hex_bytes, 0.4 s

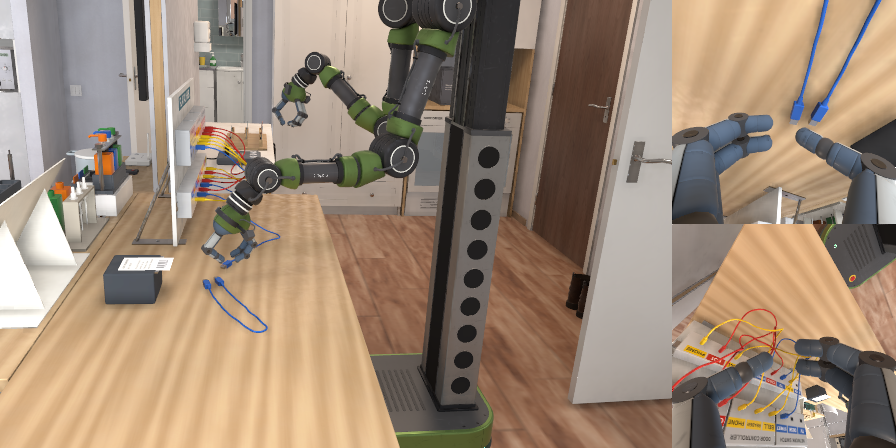R -154 349 2111, -18 94 -29, 84 -1 -54, 21, tips 0 -19 129, 12 19 130, -12 18 131. L -237 566 1394, -12 97 19, -81 2 -59, 22, tips 0 20 130, 12 -19 131, -12 -19 131. Base. Camera 1429, 1 31 95, 100 -5 0

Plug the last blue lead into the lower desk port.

800800800800800800D508008008008008008008008008007DB8728947FD804808D39800800800800800800800800800800800800
